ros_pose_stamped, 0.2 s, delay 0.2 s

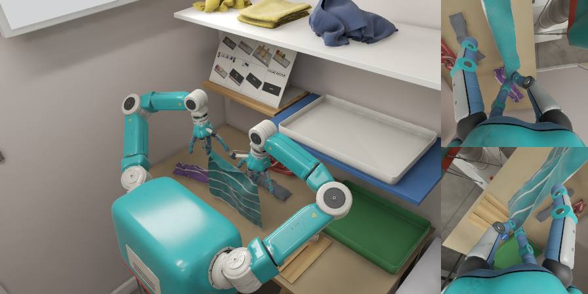R 348 -51 304, 0 21 -98, 100 0 0, 0, tips 0 -2 124, 76 0 122, 0 6 128, -83 0 119. L 346 195 304, 0 -17 -99, -82 -56 10, 0, tips 0 0 124, 76 0 122, 0 -9 125, -75 0 122. Base. Camera -340 -722 1153, 51 62 -59, 73 -68 -8
right_pose: {position: {x: 0.3476, y: -0.0508, z: 0.3036}, orientation: {x: -0.702, y: -0.705, z: -0.074, w: 0.073}}
right_gripper: {position: 0.0000}
right_thumb: {thumb_x: 0.0000, thumb_y: -0.0023, thumb_z: 0.1239}
right_index: {index_x: 0.0757, index_y: 0.0000, index_z: 0.1220}
right_middle: {middle_x: 0.0000, middle_y: 0.0060, middle_z: 0.1278}
right_ring: {ring_x: -0.0828, ring_y: 0.0000, ring_z: 0.1189}
left_pose: {position: {x: 0.3456, y: 0.1949, z: 0.3037}, orientation: {x: 0.883, y: -0.461, z: 0.040, w: 0.076}}
left_gripper: {position: 0.0000}
left_thumb: {thumb_x: 0.0000, thumb_y: 0.0000, thumb_z: 0.1236}
left_index: {index_x: 0.0756, index_y: 0.0000, index_z: 0.1217}
left_middle: {middle_x: 0.0000, middle_y: -0.0090, middle_z: 0.1254}
left_ring: {ring_x: -0.0754, ring_y: 0.0000, ring_z: 0.1221}
base: {forward: 0.0000, left: 0.0000, turn_left: 0.000}

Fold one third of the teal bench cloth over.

right_pose: {position: {x: 0.3652, y: -0.0511, z: 0.2698}, orientation: {x: -0.704, y: -0.703, z: -0.088, w: 0.053}}
right_thumb: {thumb_x: 0.0000, thumb_y: 0.0175, thumb_z: 0.1102}
right_index: {index_x: 0.0761, index_y: 0.0000, index_z: 0.1215}
right_middle: {middle_x: 0.0000, middle_y: -0.0282, middle_z: 0.1050}
right_ring: {ring_x: -0.0846, ring_y: 0.0000, ring_z: 0.1176}
left_pose: {position: {x: 0.3565, y: 0.1947, z: 0.2665}, orientation: {x: 0.885, y: -0.458, z: 0.054, w: 0.063}}
left_thumb: {thumb_x: 0.0000, thumb_y: -0.0189, thumb_z: 0.1102}
left_index: {index_x: 0.0753, index_y: 0.0000, index_z: 0.1218}
left_middle: {middle_x: 0.0000, middle_y: 0.0210, middle_z: 0.1036}
left_ring: {ring_x: -0.0752, ring_y: 0.0000, ring_z: 0.1222}
